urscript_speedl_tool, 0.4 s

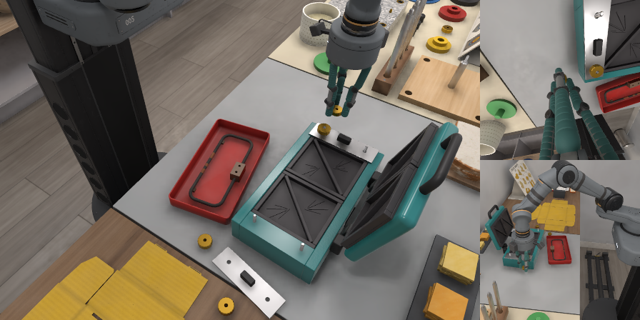R 225 568 634, 1 100 0, -6 0 -100, 25. Base. Camera 647, 1 77 64, 100 -1 0

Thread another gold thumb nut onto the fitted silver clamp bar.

speedl(in_tool([0.017, 0.048, -0.095, 0.00, 0.00, -1.62]), a=5)
rq_move(224)
set_base([0.000, 0.000, 0.000])
